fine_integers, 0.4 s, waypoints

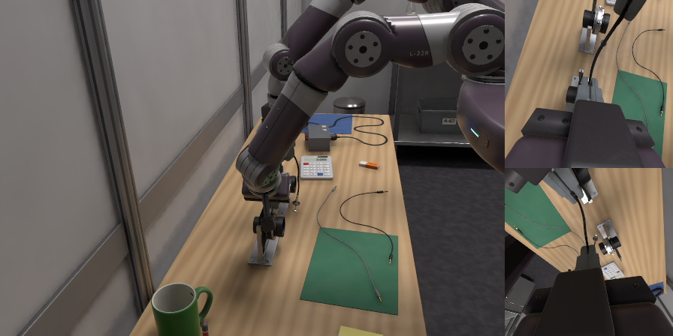R 526 -31 205, -3 -9 -99, 93 -38 1, 3. L 551 58 124, 1 -68 -73, -100 -1 -1, 6. Base. Camera 397 925 632, 20 -88 -43, -98 -20 -5
52629,-3079,20542,25556,17171,-1240,289,55056,5762,12397,17905,-17887,7127,559,0,0,0

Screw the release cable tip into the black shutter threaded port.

52629,-2981,20553,25554,17170,-1234,0,55104,5774,12389,17919,-17890,7203,2059,94,-41,4
